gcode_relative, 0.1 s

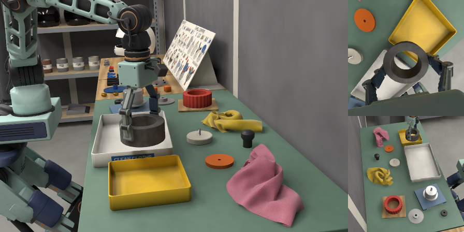R 402 -409 127, -1 2 -100, -57 -82 -1, 117. Base. Camera 378 -1388 480, 11 94 -31, 99 -12 -4

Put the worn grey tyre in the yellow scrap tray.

G91 G1 X1.0 Y-24.6 Z-3.3 A-0.2 B0.0 C-1.9 S106.8
